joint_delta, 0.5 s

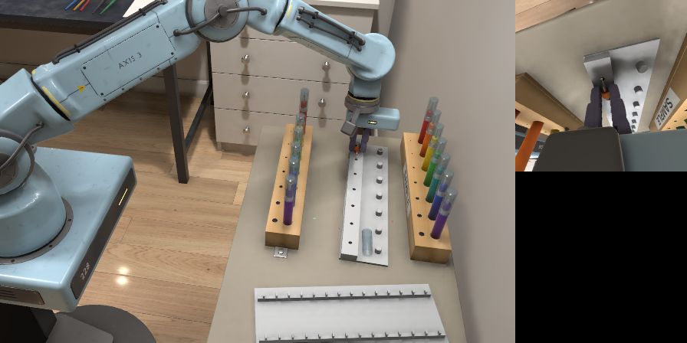R joints -40 65 -18 58 -10 74 -81, 632 333 33, 0 -14 -99, 100 -5 1, 11. Torso joints 506. Camera 546 -500 684, -11 74 -67, 99 15 1

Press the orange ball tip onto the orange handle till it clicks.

R500482499498488524492489
